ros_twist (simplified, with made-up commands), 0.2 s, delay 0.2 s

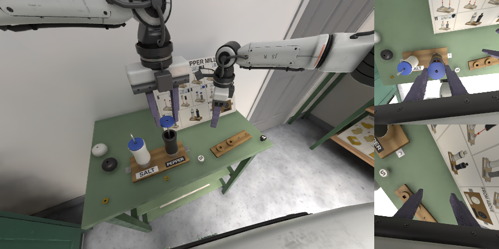R 518 -221 86, 0 0 -100, 90 -43 0, 72. L 430 -13 203, 0 0 -100, 21 -98 0, 45. Base. Camera 148 -17 468, 68 -14 -72, -21 -98 0

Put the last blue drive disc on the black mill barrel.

right_twist: {linear: {x: 0.000, y: 0.000, z: 0.000}, angular: {x: 0.00, y: 0.00, z: 0.00}}
right_gripper: {position: 0.072}
left_twist: {linear: {x: 0.000, y: 0.000, z: -0.017}, angular: {x: 0.00, y: 0.00, z: 0.00}}
left_gripper: {position: 0.035}
cmd_vel: {linear: {x: 0.000, y: 0.000}, angular: {z: 0.00}}
